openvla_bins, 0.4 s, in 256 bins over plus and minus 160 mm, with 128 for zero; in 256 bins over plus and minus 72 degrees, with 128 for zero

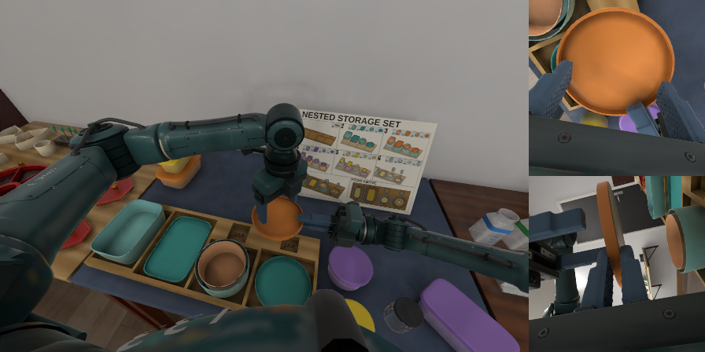R 91 106 511, -99 -12 11, -1 73 68, 10. L 32 72 495, 0 73 68, 76 -44 47, 85. Base. Head 15 43. Camera 593, 0 -73 -68

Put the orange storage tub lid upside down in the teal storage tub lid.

128 128 128 128 128 128 0 128 141 138 129 127 129 197 128 128 128 128 128
